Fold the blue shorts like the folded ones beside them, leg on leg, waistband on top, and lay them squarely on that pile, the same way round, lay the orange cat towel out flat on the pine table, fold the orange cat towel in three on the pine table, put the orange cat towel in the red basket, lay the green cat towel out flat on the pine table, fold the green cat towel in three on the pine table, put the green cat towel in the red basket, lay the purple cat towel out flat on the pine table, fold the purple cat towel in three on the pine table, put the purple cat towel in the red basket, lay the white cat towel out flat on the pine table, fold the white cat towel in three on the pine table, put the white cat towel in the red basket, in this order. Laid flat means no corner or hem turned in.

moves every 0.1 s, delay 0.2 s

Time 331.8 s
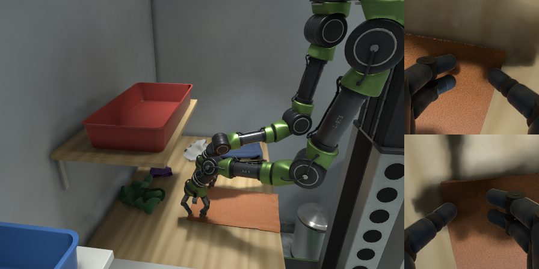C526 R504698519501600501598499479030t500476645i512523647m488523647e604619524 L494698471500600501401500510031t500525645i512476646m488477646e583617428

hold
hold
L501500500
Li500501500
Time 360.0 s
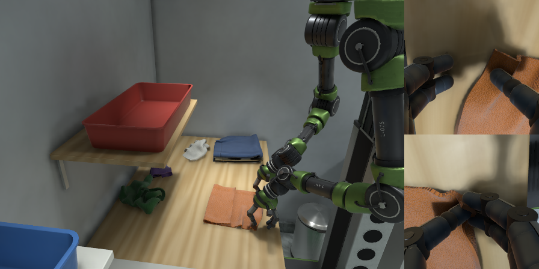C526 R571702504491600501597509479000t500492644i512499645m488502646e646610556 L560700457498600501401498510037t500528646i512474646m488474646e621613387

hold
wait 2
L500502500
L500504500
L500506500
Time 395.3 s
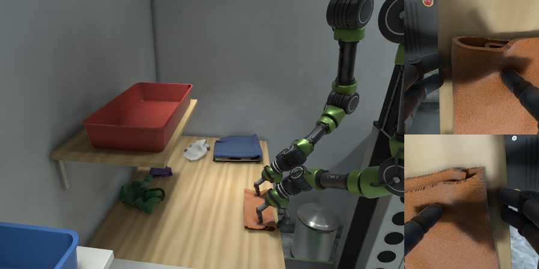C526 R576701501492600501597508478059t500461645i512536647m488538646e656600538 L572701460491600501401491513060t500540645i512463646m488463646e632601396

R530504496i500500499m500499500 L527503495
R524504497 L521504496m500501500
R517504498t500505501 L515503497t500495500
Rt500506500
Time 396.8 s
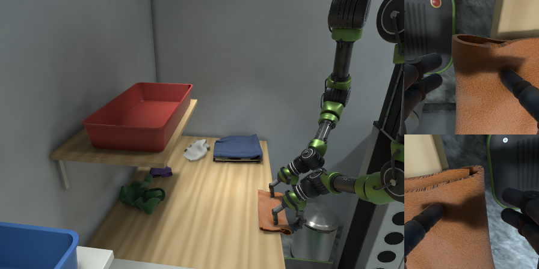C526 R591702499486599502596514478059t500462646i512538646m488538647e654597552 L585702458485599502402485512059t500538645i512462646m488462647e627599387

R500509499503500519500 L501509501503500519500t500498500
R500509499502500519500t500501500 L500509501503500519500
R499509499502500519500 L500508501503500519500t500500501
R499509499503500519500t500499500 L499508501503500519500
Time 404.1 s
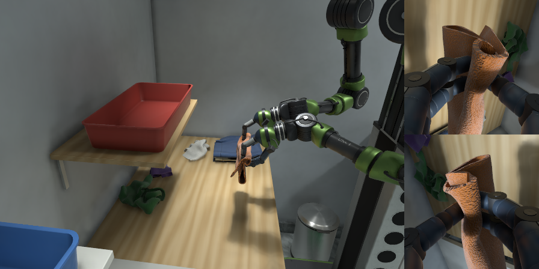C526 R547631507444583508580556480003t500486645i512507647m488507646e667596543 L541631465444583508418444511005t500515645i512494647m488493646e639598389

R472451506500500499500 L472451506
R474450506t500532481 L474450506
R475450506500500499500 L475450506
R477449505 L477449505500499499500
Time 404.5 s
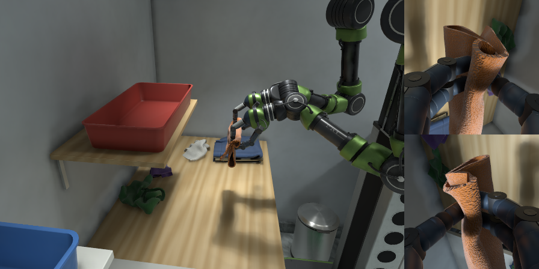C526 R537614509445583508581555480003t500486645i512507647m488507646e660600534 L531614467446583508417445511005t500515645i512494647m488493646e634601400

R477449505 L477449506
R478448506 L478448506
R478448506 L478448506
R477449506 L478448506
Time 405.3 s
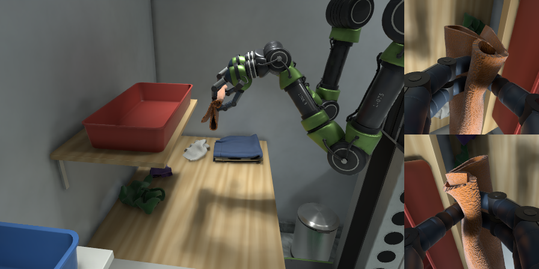C526 R520579514445583508581555480003t500486645i512507647m488507646e627603521 L514579471446584508417445511005t500515645i512494647m488493647e609602424

R465456508 L465456509500500499500
R462459509499500499500 L462459509
R461462509 L462462509500500499500
R463467508500500499500 L463467509
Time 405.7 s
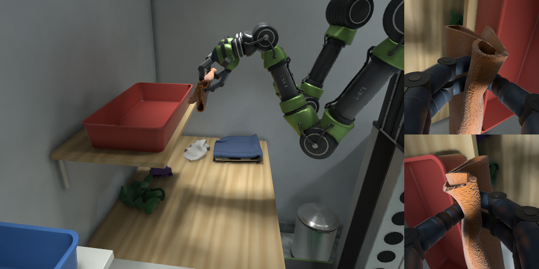C526 R508564516446584508582554480003t500486645i512507647m488507646e605598518 L503564474446584508417446511005t500515645i512494647m488493647e592596436

R467473507500500499500 L467473507500500499500
R474479505 L474480506
R482486503 L483486504
R491492501 L491492502
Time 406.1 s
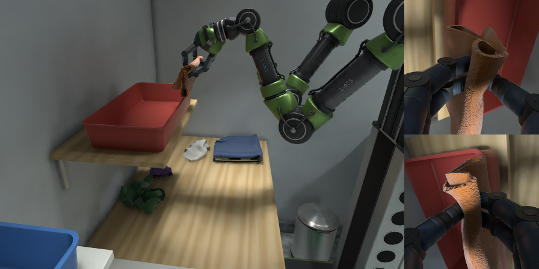C526 R496553519447584508582553480003t500486645i512507647m488507646e587590517 L490553477447584508416446511005t500515645i512494647m488493647e577587443

hold
hold
hold
hold
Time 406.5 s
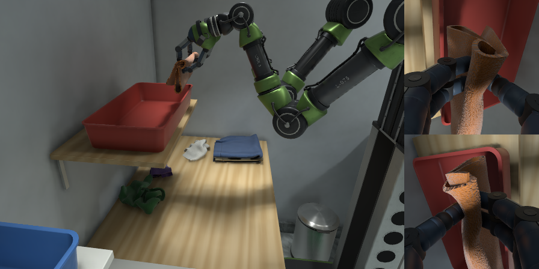C526 R492551520447584508582553480003t500486645i512507647m488507646e581586517 L486551478447584508416447511005t500515645i512494647m488493647e572584445

R494500500 L495499501
R487499501 L488499503499499499500
R477498503499500498500 L478498505
R469498504 L471498507499499498500
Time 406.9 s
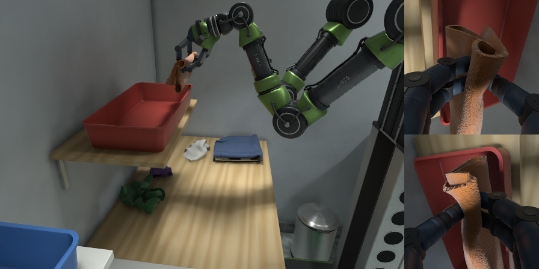C526 R490550520447584508582553480003t500486645i512507647m488507646e580586517 L484550478447584508416446511005t500515645i512494647m488493647e571583445

R464498504 L466498508
R463499504 L464499508500500498500
R463499504500500499500 L464499507
R464500504 L465499507
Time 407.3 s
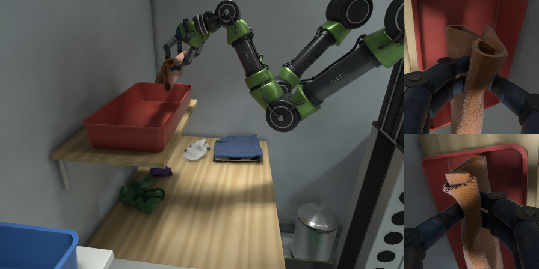C526 R479550522448585507583552480003t500486645i512507647m488507646e574581518 L473550480449586506415448511005t500515645i512494647m488493647e564578447

R464502503499500499500 L465502506500500499500
R464505503499500499500 L465506506
R465509503 L465510506
R465513503500500499500 L466513506
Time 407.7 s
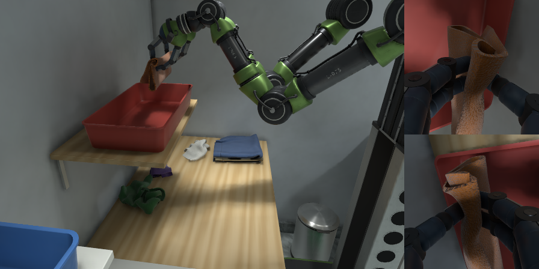C526 R468550524450586507584551480003t500487645i512507647m488507646e569576519 L462550482450586506415449511005t500515645i512494647m488493647e560573448

R467517503 L468517506501500499500
R470520502 L470520506
R475525502 L475526505
R480530501499500500500 L481530504500500500500
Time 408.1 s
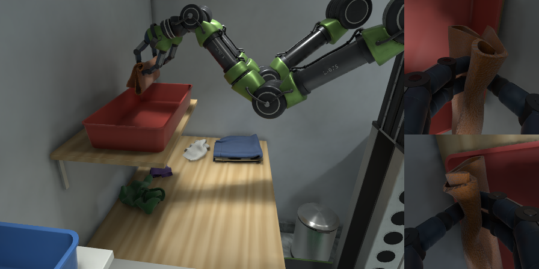C526 R456555525451587507584550479003t500487645i512507647m488507646e565572520 L450555484450587506414450511004t500515645i512494647m488493647e555568447

R485534500 L486534503
R489536499 L490536502
R492538499500500499500 L492537502
R494538499 L495538502500500499500
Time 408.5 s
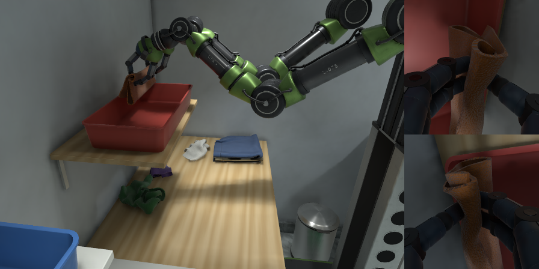C526 R449565526451587507584550479003t500487645i512507647m488507646e564571521 L443565485451587506414450511004t500515645i512494647m488493647e554567447

R498537499500500499500 L500538501
R504537498500500498500 L505537500500500498500
R512535497499500497500 L512535499500500497500
R517531496499500496500 L518532498500500496500
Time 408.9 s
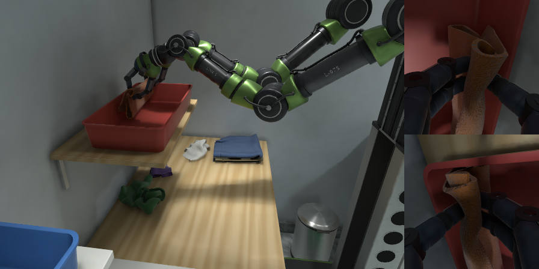C526 R446578526452587507585548479003t500487645i512507647m488507646e567574521 L441578485451587506414451511004t500515645i512494647m488492647e555570445

R521526496499500496500 L521526497499500495500
R522521496499500496500 L522521496499500495500
R520514497499500496500 L519514497
R516509497 L516509497500500497500
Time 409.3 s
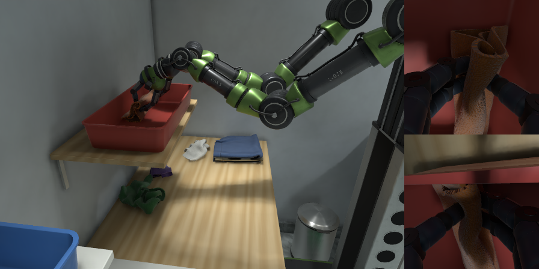C526 R452589525456589506587545479003t500487645i512507647m488507646e572579521 L446588485456589506411455512004t500514645i512494647m488492647e560575444

R510504498500500498500 L510504498
hold
hold
hold
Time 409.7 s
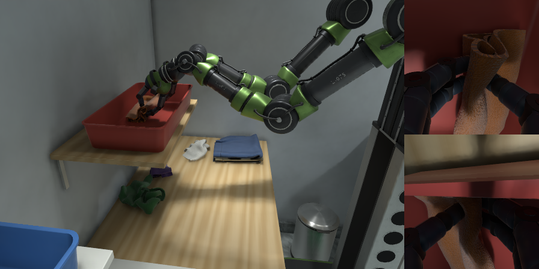C526 R457592525458591506588542478003t500487645i512507647m488507646e575582521 L451592484458591506410458512004t500514645i512494647m488492647e563578443

R502499499 L502500499
R503499498500500499500 L504499498500500499500
R505499496 L506499496
R507499495500500498500 L506499495500500498500
R507499495 L506499494
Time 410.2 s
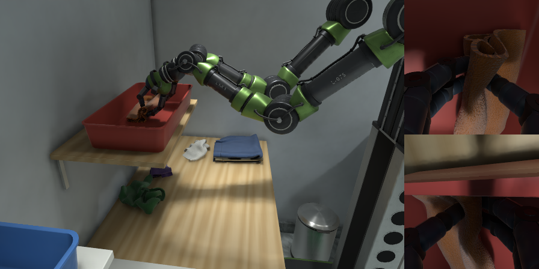C526 R457592524459591506589541478003t500487645i512507647m488507646e576582521 L452592484459591506410459512004t500514645i512494647m488492647e563579442

R506498495500499498500 L506498495499500498500
R505498496 L506499496
R505498496 L505499497
L503499498500500499500
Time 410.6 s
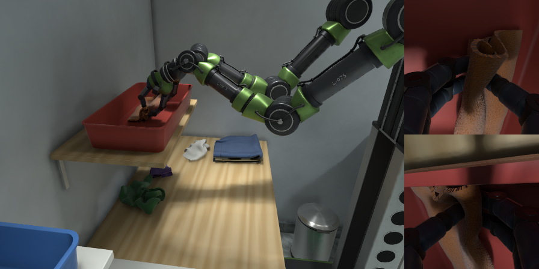C526 R459592523461592505589539479003t500487645i512507647m488508646e576583520 L453592482461592505409460512004t500514645i512494647m488492647e564579442

hold
hold
hold
hold
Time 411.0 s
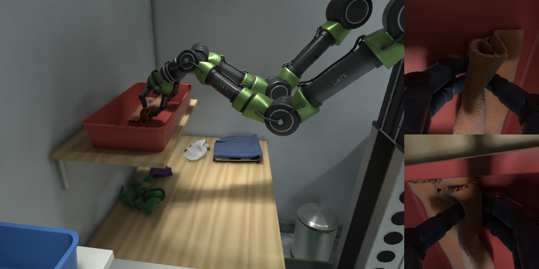C526 R460592522461592505590539479003t500487645i512507647m488508646e576583520 L454592481462592505409461512004t500514645i512494647m488492647e564579442

R501499500 L502499499
Rt500528484i500477487m500479488 Lt500471484i500523486m500523487
R502499500t500511494i500495495m500495496 Lt500488494i500506495m500506495
R503498499t500491500i500514499m500514500 L503498499t500508500i500485499m500486499
Rt500483501i500521499m500520500 Lt500516501i500479499m500480500
R503498499t500481502i500521500m500521500 L503498499t500518501i500478499m500479500
R503498499i500514500m500514500 L503498500t500513501i500485500m500487500
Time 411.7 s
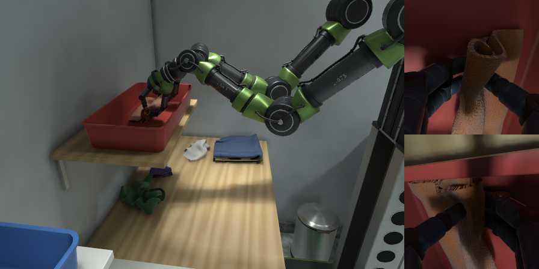C526 R460592522461592505590539479013t500484644i512514646m488514646e576583520 L454592481462592505408462512013t500517644i512487646m488486646e564580441

Rt500495500i500505500m500505500 L503498500t500504500i500495500m500495500
R503498500t500501500 L503498500
R503498500t500502500i500499500m500498500 L502498499m500501500
Rt500501500 L502498499
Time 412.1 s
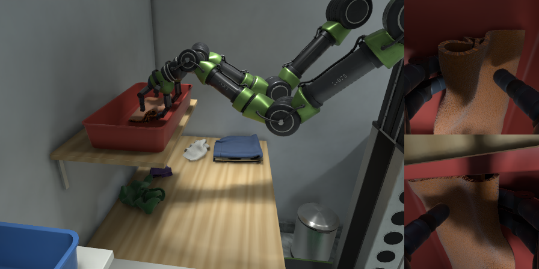C526 R460591522461592505590539479045t500468646i512530646m488531647e577583520 L455591481462592505409461512045t500531645i512470646m488470646e564580442

R503498499m500499500 L503498499
L503498499
R503498499 L503498499
L503497499
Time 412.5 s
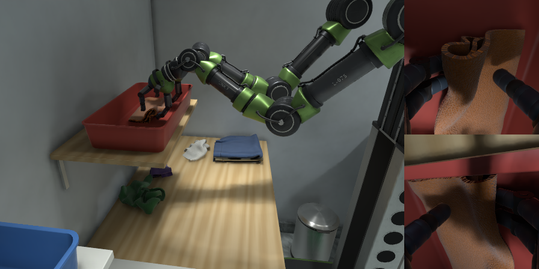C526 R461591522461592505590539479042t500470646i512530646m488529647e577583520 L455591481462592505409461512044t500531645i512471646m488470646e565580441

R503497500
hold
L502498500
R502498499
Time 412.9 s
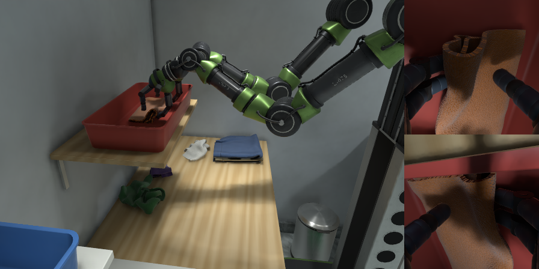C526 R461590522461592505590539479043t500470646i512530646m488529647e577583520 L456590481462592505408461512043t500531645i512471646m488470646e565580441

hold
L502499499
hold
hold
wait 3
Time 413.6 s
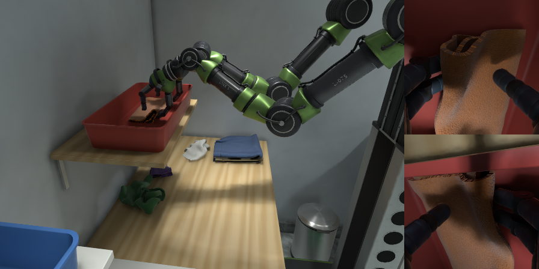C526 R462590522461592505590539479043t500470646i512530646m488529647e577583520 L456590481462592505408462512043t500531645i512471646m488470646e565580441

L502498499
R502499499
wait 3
R503499500500500497500 L503500499500500498500
R505499499499500494500 L505500499499500495500
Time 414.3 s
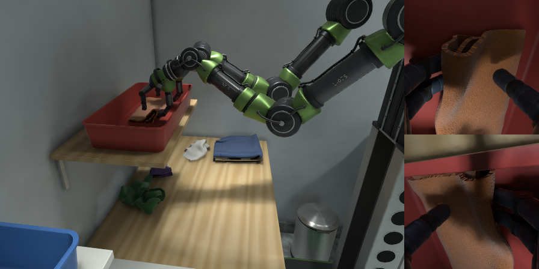C526 R462590522461592505590539479043t500470646i512530646m488529647e577583520 L456590481462592505408462512043t500531645i512471646m488470646e565580441

R508499499499500490500 L507499499499500491500
R509499498498501487500 L509499498498500487500
R510498498498501485500 L510498498498500485500
R511497498498500484500 L510497498498500484500
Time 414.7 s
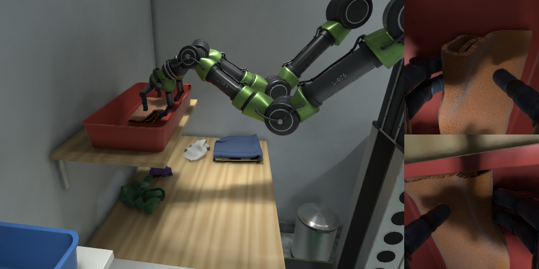C526 R463590522469595505592532479043t500470646i512530646m488529647e575582520 L458590481468595504406468512043t500531645i512471646m488470646e564579442

R510492498498500486500 L510493498498500486500
R509487499498500488500 L509487499498500488500
R507481499 L507481499499500494500
R505475499500500499500 L505476499500500499500
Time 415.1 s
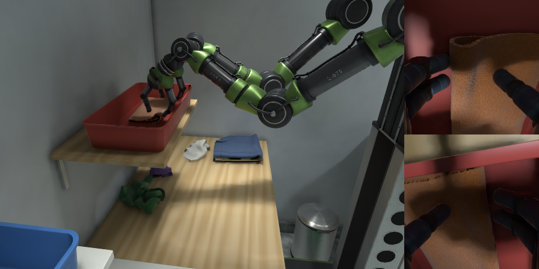C526 R467589521485599503596515478043t500470646i512530646m488529647e570577520 L461589480485599502402485513043t500531645i512471646m488470646e558574443

R505473499501500505500 L505473499501500505500
R505472498501500509500 L505472499501500508500
R506472499501500510500 L506472499502500510500
R505472499502500510500 L505472499502500510500
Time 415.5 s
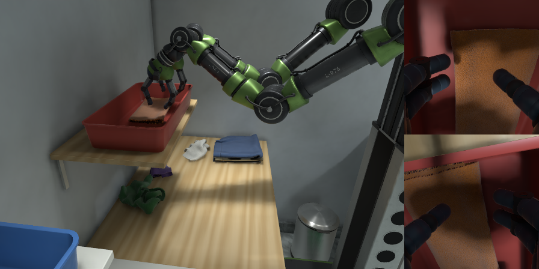C526 R468580521485599502596515478043t500470646i512530646m488529647e567574520 L462580480484599502402484513043t500531645i512471646m488470646e556572445

R504474499502500509500 L505475499502500510500
R504478499502500508500 L504478499501500508500
R503483499501500507500 L503483499501500506500
R503487500 L502487499500500505500
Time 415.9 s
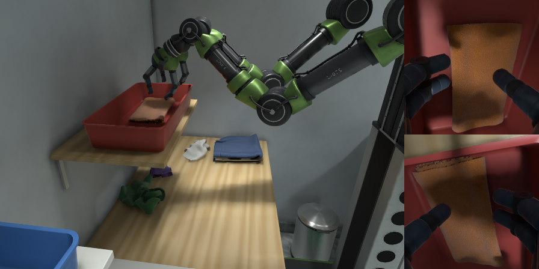C526 R469572521475597504594525478043t500470646i512530646m488529647e568576519 L463572480474596504404474513043t500531645i512471646m488470646e558573445

R502492500500500503500 L502492499500500503500
hold
hold
R502499499
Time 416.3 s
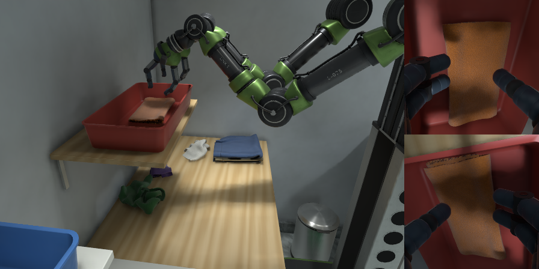C526 R469568521470595504593531478043t500470646i512530646m488529647e569576519 L464568480469595504406469512043t500531645i512471646m488470646e559574445

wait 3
R510498499t500504500i500496500m500496500 L510498497
R521498499500500501500t500504499i500497500m500497500 L520497494501499502500
R535497498500501503500t500515496i500489498m500489498 L533496489501498503500
R547497497500501504500t500504500i500498500m500497500 L543496485501498504500
